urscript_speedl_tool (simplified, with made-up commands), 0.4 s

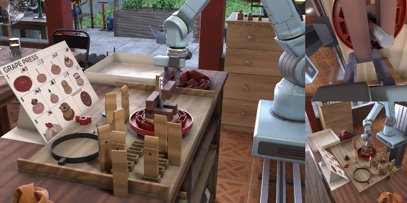R 79 431 1250, -4 99 -12, -95 0 30, 27. Base. Camera 621, 0 37 93, 100 0 0

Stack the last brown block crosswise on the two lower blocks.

speedl(in_tool([-0.010, 0.000, 0.082, 0.01, 0.00, -0.01]), a=5)
rq_move(255)
set_base([0.000, 0.000, 0.000])
